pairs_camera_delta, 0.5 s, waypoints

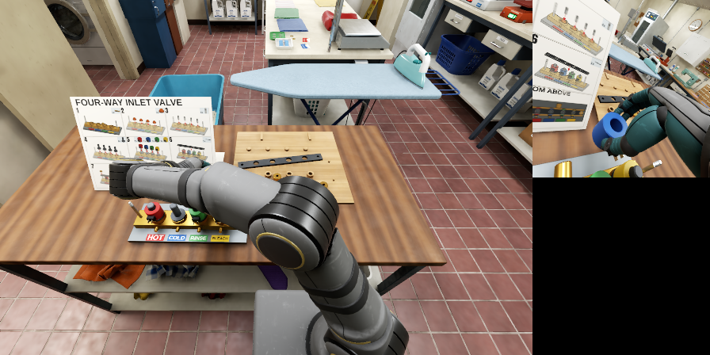R -189 3 615, -4 43 90, 66 -67 34, 36, tips 13 14 105, 20 63 106, 5 62 106. Base. Camera 1480, 0 -65 -76

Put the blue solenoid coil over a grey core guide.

position x=-66 y=+47 z=-29 rotation rx=+0.0 ry=+2.0 rz=+2.2 grip=-16 thumb thumb_x=+1 thumb_y=+16 thumb_z=-3 index index_x=+0 index_y=-7 index_z=-1 middle middle_x=+0 middle_y=-7 middle_z=-2 | base forward=+0 left=+0 turn_left=+0.0
